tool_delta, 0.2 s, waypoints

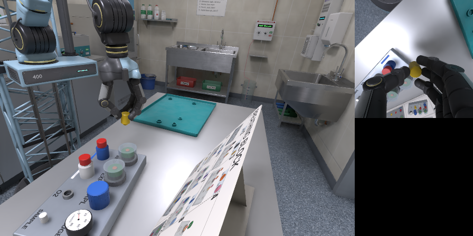R -156 272 587, 4 100 3, 86 -5 51, 24, tips 0 -20 174, 30 14 175, 0 27 178, -30 13 175. Base. Camera 439, 3 43 90, 100 -6 0

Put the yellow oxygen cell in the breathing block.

R458449497500501471485t500510497i500500500m500483495r500500500 B500500500
